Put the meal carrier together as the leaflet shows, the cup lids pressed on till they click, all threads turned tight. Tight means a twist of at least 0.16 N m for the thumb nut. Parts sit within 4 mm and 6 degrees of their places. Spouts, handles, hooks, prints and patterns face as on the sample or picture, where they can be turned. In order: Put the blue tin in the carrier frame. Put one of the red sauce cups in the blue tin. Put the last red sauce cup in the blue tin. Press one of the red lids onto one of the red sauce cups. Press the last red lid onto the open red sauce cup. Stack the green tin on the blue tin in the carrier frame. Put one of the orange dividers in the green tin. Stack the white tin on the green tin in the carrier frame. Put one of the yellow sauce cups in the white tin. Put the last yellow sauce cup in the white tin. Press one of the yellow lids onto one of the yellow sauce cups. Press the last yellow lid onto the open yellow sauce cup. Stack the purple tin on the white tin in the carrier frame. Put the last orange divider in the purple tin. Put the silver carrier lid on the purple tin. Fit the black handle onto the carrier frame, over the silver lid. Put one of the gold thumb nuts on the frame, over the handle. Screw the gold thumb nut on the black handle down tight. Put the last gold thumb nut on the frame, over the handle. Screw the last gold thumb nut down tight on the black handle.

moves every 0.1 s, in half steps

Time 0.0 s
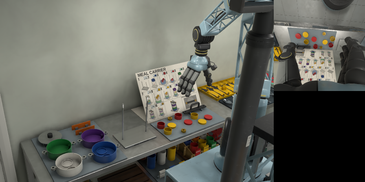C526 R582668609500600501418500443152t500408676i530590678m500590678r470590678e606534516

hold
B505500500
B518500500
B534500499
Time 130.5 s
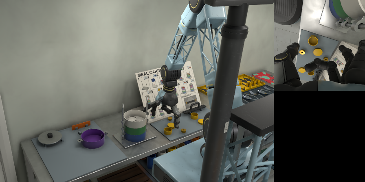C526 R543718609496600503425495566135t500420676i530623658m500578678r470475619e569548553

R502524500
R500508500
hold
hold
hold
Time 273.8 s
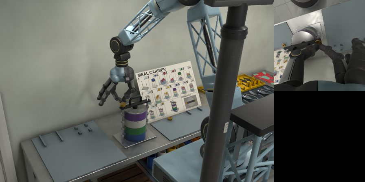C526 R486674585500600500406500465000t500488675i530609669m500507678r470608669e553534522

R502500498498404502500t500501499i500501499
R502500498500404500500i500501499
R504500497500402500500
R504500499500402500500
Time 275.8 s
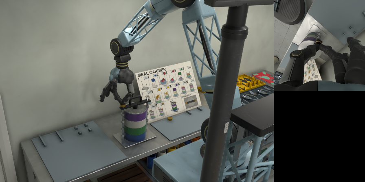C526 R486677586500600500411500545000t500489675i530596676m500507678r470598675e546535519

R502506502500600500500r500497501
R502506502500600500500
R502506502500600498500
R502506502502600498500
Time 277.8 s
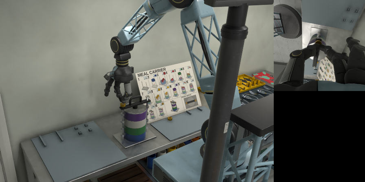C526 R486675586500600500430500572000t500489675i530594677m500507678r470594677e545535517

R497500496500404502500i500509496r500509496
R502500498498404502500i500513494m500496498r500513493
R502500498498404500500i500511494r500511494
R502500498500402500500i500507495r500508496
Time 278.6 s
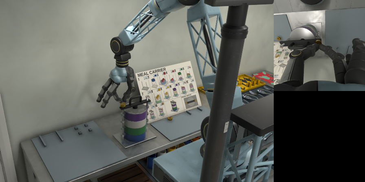C526 R486675584500600500415500448000t500488675i530609669m500507678r470609668e552534522

R504500497500402500500t500501499i500501499
R504500499500402502500m500497498
R504498499500404502500m500497499
R504502499498412500500m500497499
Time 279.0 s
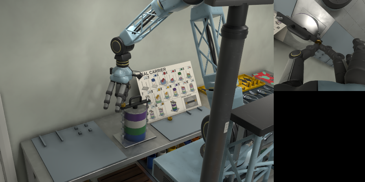C526 R486675584500600500467500406000t500487675i530610668m500507678r470610668e556535526

R504514499500446500500
R500522500500492500500
R498520498500544500500
R496508501500578500500
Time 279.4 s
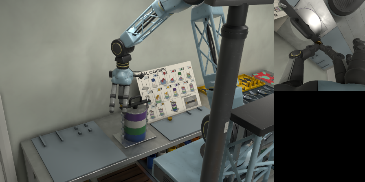C526 R487677584500600500479500402000t500487674i530610668m500507677r470610668e557535528

R496508501500596500500t500506498m500491496
R496508501500600500500t500509497i500495503m500486494r500496503
R496508501500600498500i500492505r500492505
R498508500500600498500t500509497i500492505r500492505
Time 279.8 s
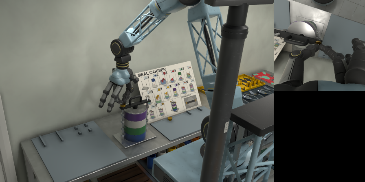C526 R486677585500600500423500436000t500488674i530606670m500506677r470606670e552535524

R498508500500600500500i500492505r500493504
R498506502500600500500i500492504m500486494r500494503
R500506502500600500500t500510497
R498508502500600500500r500496502
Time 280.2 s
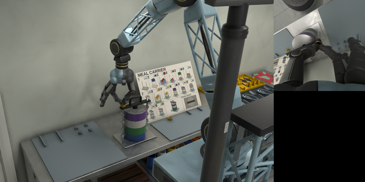C526 R486677585500600500400500499000t500488674i530597675m500506677r470598675e548535521

R500508502500600500500i500498501r500496501
R500508502500602500500r500497501
R500508502500602500500
R500508502500600500500
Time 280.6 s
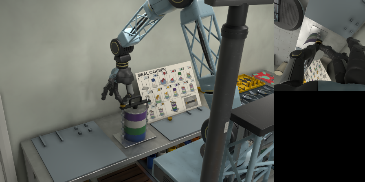C526 R486677586500600500422500563000t500489675i530595676m500507677r470595676e544535518

R500508502500600500500
R500508502500600500500
R500508502502600500500
R500508500502600500500
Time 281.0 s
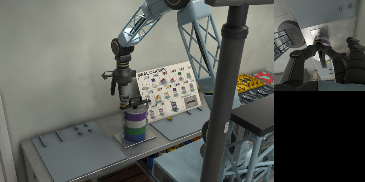C526 R487677586500600500479500598000t500489675i530595676m500506677r470595676e540535515

R502506500502598500500
R500498500500574500500
R500486500500540500500
R498484502500488500500m500485493
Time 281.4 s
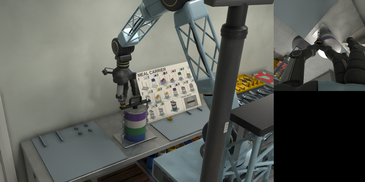C526 R487676586500600500528500596000t500489675i530595676m500507678r470595676e538535512

R498488500500440500500
R496498501500410500500e512498510
R496500501500402500500
R498500498500402502500
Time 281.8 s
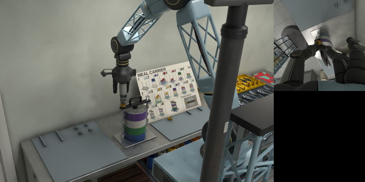C526 R486675586500600500477500597000t500489675i530595676m500507678r470595676e541535513

R500500498498404502500
R500500498498404500500t500508497i500497501m500486494r500498501
R498500498500404500500t500501499i500496502m500496498r500496502
R497500496500402500500i500504498r500504498
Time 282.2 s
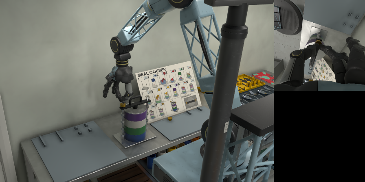C526 R486675586500600500421500562000t500489675i530593677m500507678r470593677e545535517

R499500496500402502500t500501499i500511495m500496498r500510495
R499498496498404502500i500513493m500496498r500513493
R501500496498404500500i500510494r500511494
R502500498500404500500i500507496r500507496
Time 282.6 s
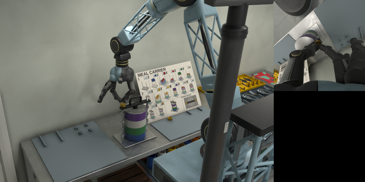C526 R486675585500600500400500499000t500488675i530605671m500507678r470605671e549534520

R502500498500404500500r500504498
R502500498500404500500t500501499r500503499
R502500498498402500500i500501499r500502499
R502500498498402502500
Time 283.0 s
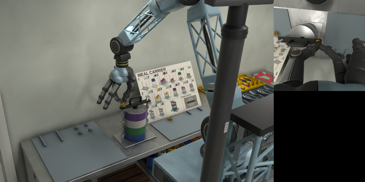C526 R486675584500600500423500436000t500487675i530609669m500507678r470610668e552534523

R504500499500404502500m500497499
R506500497500404502500e516500509
R504502497500406500500
R502510500500438500500
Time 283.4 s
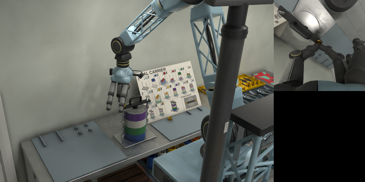C526 R487675584500600500479500402000t500487675i530610668m500507678r470610668e556534525

R500520500500482500500
R498520500500534500500
R496510499500572500500
R496508501500594500500t500505499i500501500m500492497
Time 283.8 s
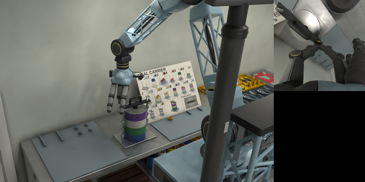C526 R486677584500600500468500405000t500487675i530610668m500507677r470610668e555535526

R498508500500600500500t500509497i500497502m500487494r500496502
R498508502500600498500i500492505m500486494r500493504
R498508500500600498500t500509497i500492505r500492505
R498508500498600500500i500492505r500492505
